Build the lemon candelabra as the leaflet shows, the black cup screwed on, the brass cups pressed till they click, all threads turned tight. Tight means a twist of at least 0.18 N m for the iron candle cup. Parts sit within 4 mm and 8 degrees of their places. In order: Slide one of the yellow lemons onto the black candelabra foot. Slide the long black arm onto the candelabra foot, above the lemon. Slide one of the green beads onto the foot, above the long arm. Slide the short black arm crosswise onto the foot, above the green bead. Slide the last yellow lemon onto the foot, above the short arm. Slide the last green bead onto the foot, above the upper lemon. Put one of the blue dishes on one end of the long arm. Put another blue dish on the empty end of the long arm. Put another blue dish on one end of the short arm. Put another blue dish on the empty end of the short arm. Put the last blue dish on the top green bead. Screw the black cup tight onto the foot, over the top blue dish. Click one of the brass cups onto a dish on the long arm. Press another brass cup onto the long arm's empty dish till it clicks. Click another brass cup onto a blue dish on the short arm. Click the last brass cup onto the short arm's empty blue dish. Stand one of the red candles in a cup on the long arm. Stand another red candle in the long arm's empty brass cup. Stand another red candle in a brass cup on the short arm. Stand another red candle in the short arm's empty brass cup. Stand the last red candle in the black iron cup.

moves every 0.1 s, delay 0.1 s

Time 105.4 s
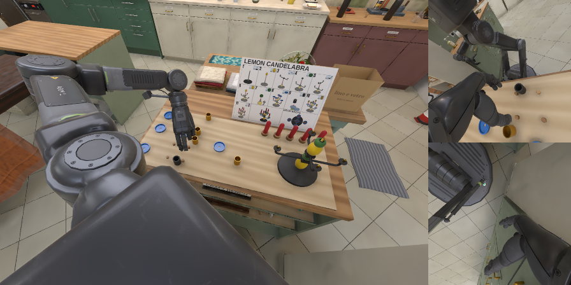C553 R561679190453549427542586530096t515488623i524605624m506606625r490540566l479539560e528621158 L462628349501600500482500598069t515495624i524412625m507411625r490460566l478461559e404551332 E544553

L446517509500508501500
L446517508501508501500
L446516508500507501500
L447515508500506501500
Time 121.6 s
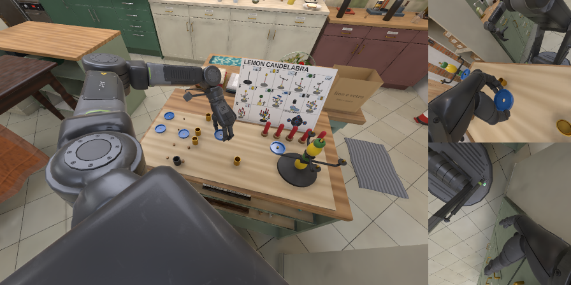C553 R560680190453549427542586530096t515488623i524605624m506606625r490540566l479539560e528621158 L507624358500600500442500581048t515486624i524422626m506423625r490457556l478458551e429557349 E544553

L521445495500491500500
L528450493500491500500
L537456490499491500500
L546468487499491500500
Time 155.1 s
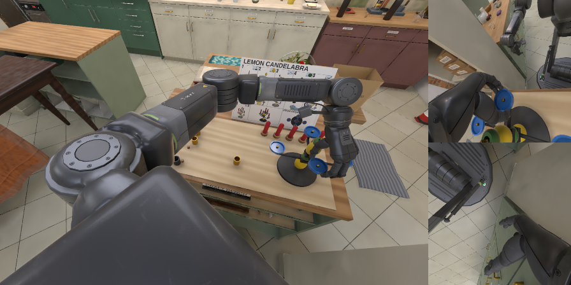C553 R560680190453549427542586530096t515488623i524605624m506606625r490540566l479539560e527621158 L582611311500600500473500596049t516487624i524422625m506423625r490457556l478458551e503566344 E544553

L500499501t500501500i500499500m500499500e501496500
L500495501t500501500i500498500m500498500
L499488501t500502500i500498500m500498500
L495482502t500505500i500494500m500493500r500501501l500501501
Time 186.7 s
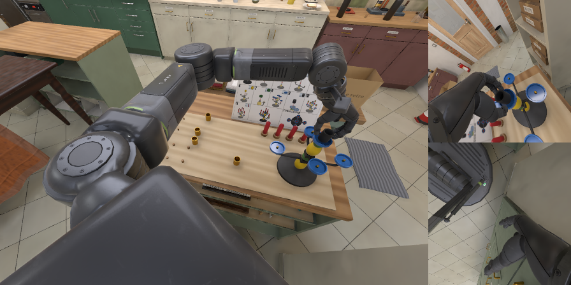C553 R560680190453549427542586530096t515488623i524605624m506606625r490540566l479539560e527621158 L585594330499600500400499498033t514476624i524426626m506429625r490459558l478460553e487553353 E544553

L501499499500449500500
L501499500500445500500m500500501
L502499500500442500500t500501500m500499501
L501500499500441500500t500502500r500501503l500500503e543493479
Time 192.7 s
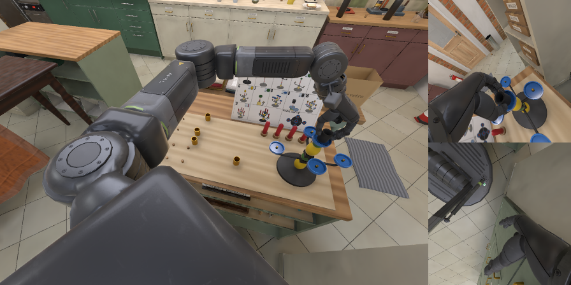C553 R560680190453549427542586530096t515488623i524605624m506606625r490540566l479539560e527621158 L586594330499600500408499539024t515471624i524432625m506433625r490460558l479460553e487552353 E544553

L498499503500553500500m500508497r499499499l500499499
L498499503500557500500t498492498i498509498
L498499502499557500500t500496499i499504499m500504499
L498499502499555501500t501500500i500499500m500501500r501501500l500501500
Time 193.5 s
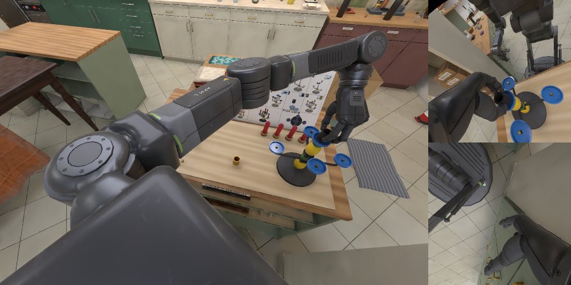C553 R560680190453549427542586530096t515488623i524605624m506606625r490540566l479539560e526621158 L586594331500600501506499600028t515473624i524430626m505430626r491460557l478460551e518553334 E544553

Lm500498499
L499499500500498500500m500499499
L499500500500482500500e480505518
L499500500500462500500
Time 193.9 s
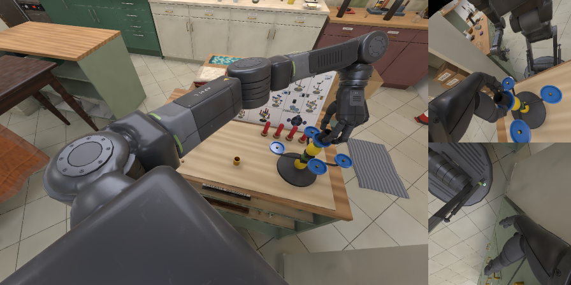C553 R560680190453549427542586530096t515488623i524605624m506606625r490540566l479539560e527621158 L586594331500600501499499600034t514476624i524427626m505427625r491460557l478460551e517554336 E544553

L497500501499448500500t500501500m501501500r499500503l501500502
L497499501499443500500t500502501r499501504l501501505e444508534
L498498500499444499500
L499498499499446499500i499501499m500501500
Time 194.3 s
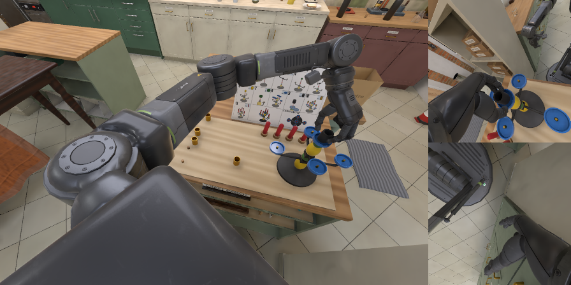C553 R560680190453549427542586530096t515488623i524605624m506606625r490540566l479539560e527621158 L586594331498600501439498580036t514478624i525426626m506426625r490460560l479460555e501557346 E544553

L500499499499448499500t501500500m500502500r500500502l500500502
L500499499499450499500
L500499499500452499500i499502500
L500499500500453499500r500499501
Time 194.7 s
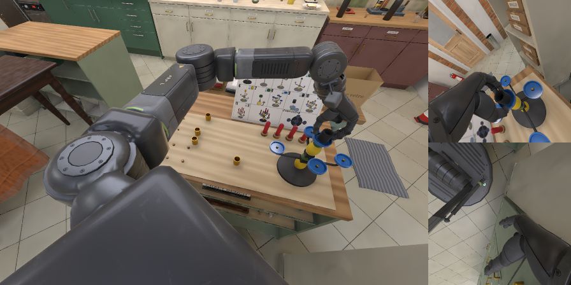C553 R560680190453549427542586530096t515488623i524605624m506606625r490540566l479539560e527621158 L585594330499600500401499514036t515478624i524427625m506428625r490461562l479461557e487553353 E544553

L501499500500452499500r500499501
L501499500500449500500i500502500
L501499499500445500500
L501500499500442500500
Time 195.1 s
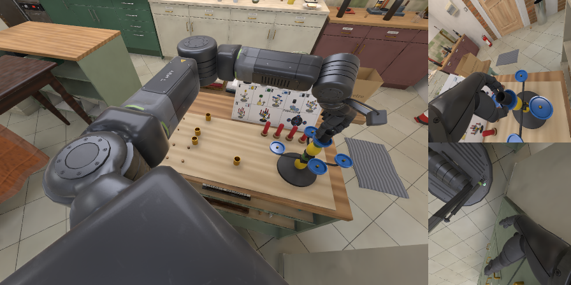C553 R560680190453549427542586530096t515488623i524605624m506606625r490540566l479539560e527621158 L585594330499600499415499447035t515478624i524428625m506428625r490460563l479461557e493549351 E544553

L501499499500441500500
L501499500500440501500t500495500i500505500m500505500r500500503l500500502e548496473
Re500498501 L501500499500441501500e546487470
L501500499501465501500t500495500i500505500m500505500e529475478
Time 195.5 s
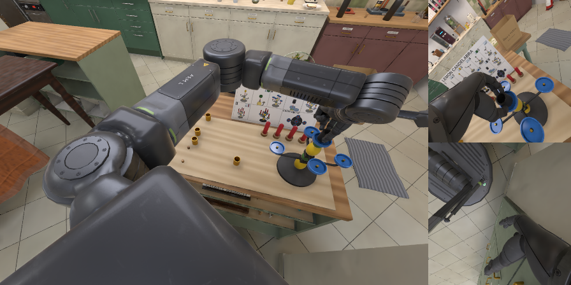C553 R560681190453549427542586530096t515488623i524605624m506606625r490540566l479539560e527621158 L586595330501600499479499402029t515476625i524432626m506432625r490460565l478461559e509547342 E544553

L500500500501508501500t501497499i500501499m500500499
L498499502500542501500t502489497i499504498m500503498r500500498l501500499
L497499502499557500500t502483495i499507498m500506497r500500497l501500497
L498499502499559500500t501481494i499510497m500508497
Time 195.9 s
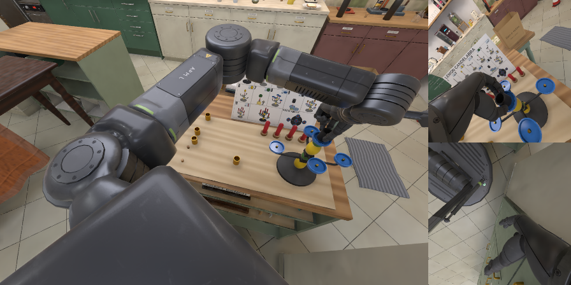C553 R560680190453549427542586530096t515488623i524605624m506606625r490540566l479539560e527621158 L586594330500600499447499415025t516473624i523432625m506434624r490460564l479461558e502542346 E544553

L499499502500560500500t500477493i499513497m500509497r500500497e456506521
L499499501500557500500t499478493i498514496r500500497l501500498
L499499501499552499500m499509497l501500498
L499499501499549500500t499480494r500500497l500500498
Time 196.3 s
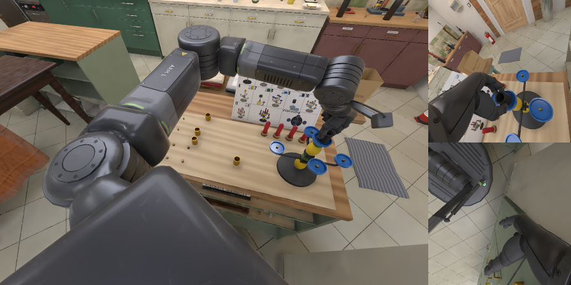C553 R560680190453549427542586530096t515488623i524605624m506606625r490540566l479539560e527621158 L586594330499600500403499476023t516471624i524431625m506434624r490460561l479461555e488546352 E544553

L498499501499547500500t499482494m500509497l500500498
L498499502499546500500t499484495i499513497m500508497r500499497l500500498
L498499502499547499500t499486496i499510498l500499498
L498499501499549500500t499488496i499511497m500508497r500499498l500499498e523525491
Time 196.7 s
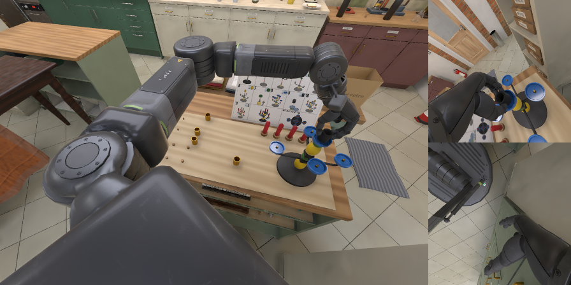C553 R560680190453549427542586530096t515488623i524605624m506606625r490540566l479539560e526621158 L586594330499600501408499538024t515471624i524431625m506433624r490460558l479460553e488552353 E544553

L498499501499551500500t499489497i499512497
L498499501499556500500t499490497m500508497r499499499l500499499
L498499502499558500500t500493498i499508498m500506498r500499499
L498499502500557501500t500498500i499502500m500502500r500500501
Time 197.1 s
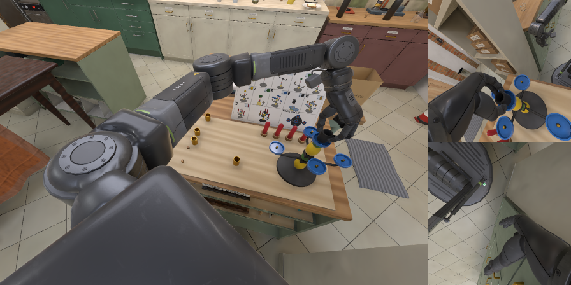C553 R560680190453549427542586530096t515488623i524605624m506606625r490540566l479539560e526621158 L586595330500600501457499590024t513471624i524431625m506432625r490459557l478459551e504557345 E544553

L497499502500551501500t501500500i499499500m500499500r500501501l500501501
L497499501499517500500t501501500i500499500e517493488
L497500501499478500500t501502500i500498500m500499500
L496500502500452500500t501502500i500498500m500498500
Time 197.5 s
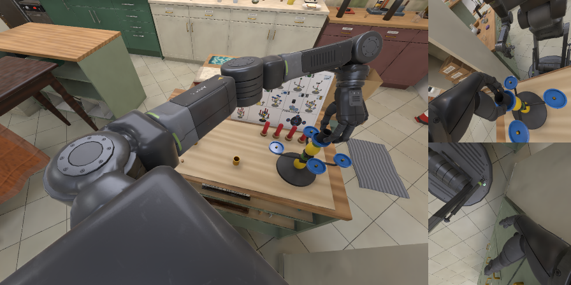C553 R560680190453549427542586530096t515488623i524605624m506606625r490540566l479539560e526621159 L585594331500600501483499598028t514473624i524429626m506429625r490460558l478460552e511555341 E544553

L497499501500444500500t500503500i500497500m500498500e446509532
L499499500499444500500m500500499
L500499499499445499500e458493520
L500499499499448499500m500503499
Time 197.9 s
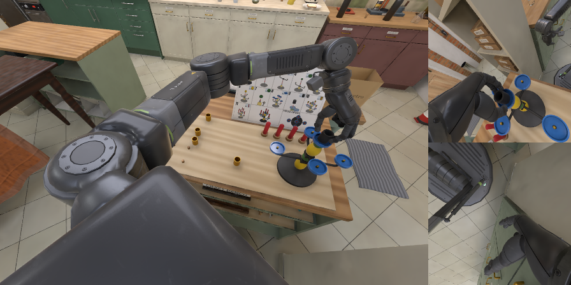C553 R560680190453549427542586530096t515488623i524605624m506606625r490540566l479539560e527621158 L586595331498600501420498560034t514475624i524425626m506426625r490460558l478460552e493556351 E544553

L500498498499451499500m500502499
L500498498499452499500
L500499499500452499500e497490501
L501500499500452499500m500501501
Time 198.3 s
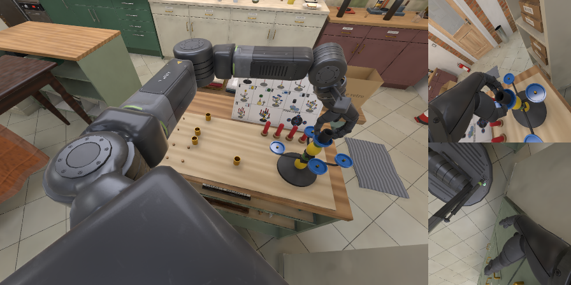C553 R560680190453549427542586530096t515488623i524605624m506606625r490540566l479539560e527621158 L585594330499600500400499498034t514475624i524425626m506428624r490460558l478460552e487550353 E544553

L501500499500449500500
L501500499500445500500t501502500i500502500m500500501r500500502l501500502
L502499499500442500500t501503500
L502499499500441500500r500499505l501501505e545493478
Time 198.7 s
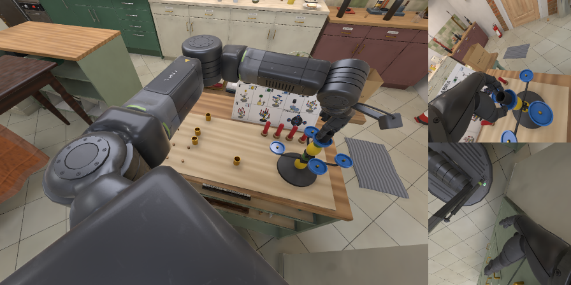C553 R560680190453549427542586530096t515488623i524605624m506606625r490540566l479539560e527621158 L586594330500600499427499431034t515477624i524427626m506429625r490460559l479460554e496549349 E544553

L501499500500441500500t500497500i500506499m500504500r500500507l500501506
Re500500501 L500500500500441501500e546488470
L500500499500452501500i500506500m500505500e536484473
L500499500501474501500t501500500i500499500m501500500
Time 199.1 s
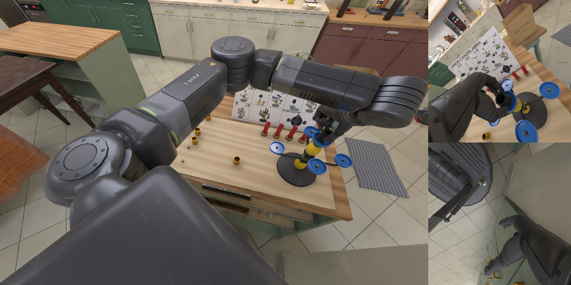C553 R560680190453549427542586530096t515488623i524605624m506606625r490540566l479539560e527621158 L586594330501600499488499401029t514476624i524432625m506432625r490460566l478461559e509547342 E544553

Lt502491498i499503499m500503498r500500499l501500499
Lt503479494i498509497m500508496r500500497l501500497
Lt504470490i498514496m499513495
L500499502499504501500t503471489r500500497l501500497
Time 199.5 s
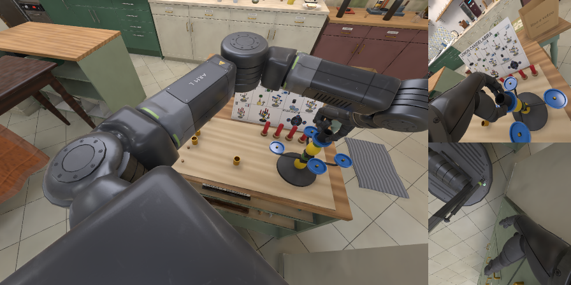C553 R560680190453549427542586530096t515488623i524605624m506606625r490540566l479539560e527621158 L586594330501600500501500400024t515473624i523433625m506436623r490460564l479461557e514544338 E544553

L500499502499522501500t503471489i499514496m500511496r500500497l501500497
L499499502500543500500t503473490e469495522
L499499502500556499500t503475492i499513497m500510497r500500497l500500498
L499500502499560500500t502478493i498511497m499508497r500500497l500500498e453499527
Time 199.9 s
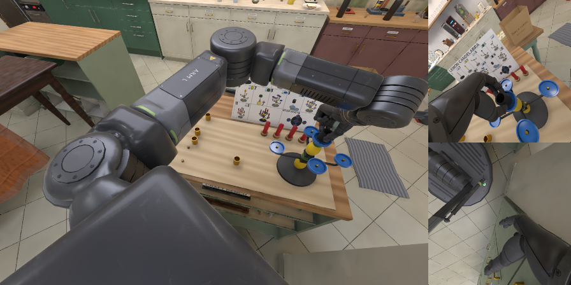C553 R560679190453549427542586530096t515488623i524605624m506606625r490540566l479539560e527621158 L586594330500600500456500410023t515473624i524433625m506436624r490460561l479461554e504542345 E544553

L499500502499560500500t501482495i498509498m499507498
L499500501500559500500t501486496i499508498m500505498r500499497l500499498
L498500501500555499500t500488497i499507498m500504499e467504513
L498500501499550499500t499490498i499507499m500504499
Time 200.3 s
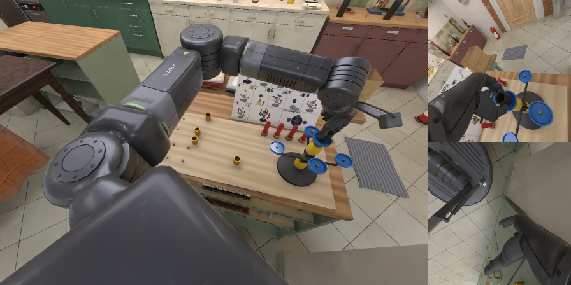C553 R560679190453549427542586530096t515488623i524605624m506606625r490540566l479539560e527621158 L586594330499600500405499468024t516472624i524432625m506435624r491459557l479460552e489544352 E544553

L498499501499547500500i499509498r499499499l500499499
L498500501499545500500t499489497i499511498m500507498
L498500501500546500500t499490497i499511497r499499499
L498500501500548500500t499491497i499510497m500506497r500498499l500499500e517530494
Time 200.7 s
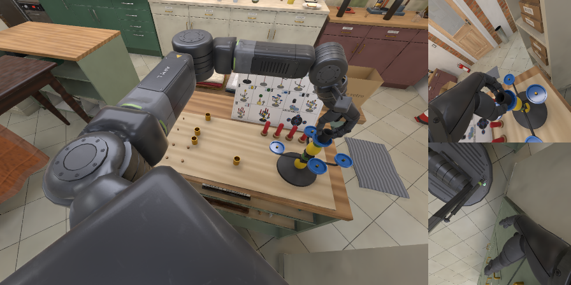C553 R560680190453549427542586530096t515488623i524605624m506606625r490540566l479539560e526621158 L586594330499600500402499521024t515471624i524431626m506434625r490459557l478459551e486547353 E544553

L498500501500552500500t499492498m500506498
L497500501499555500500
L497500501499557500500t501490498m500508498
L497500501499558500500t500495499i499505499m500504499
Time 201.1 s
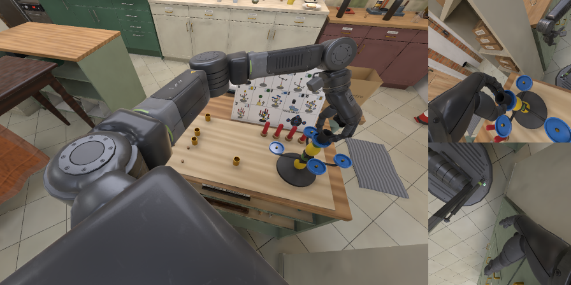C553 R560680190453549427542586530096t515488623i524605624m506606625r490540566l479539560e526621158 L586595330500600501447499585024t514471624i524431625m506433625r490457556l478458551e501557347 E544553

L497500502500557500500t501500500i500499500m500501500
L497500502500537501500t501501500m500499500
L497500502500498501500t501502500i500499500m500499500
L496500502500464501500t501503500i500498500m500498499e462507528
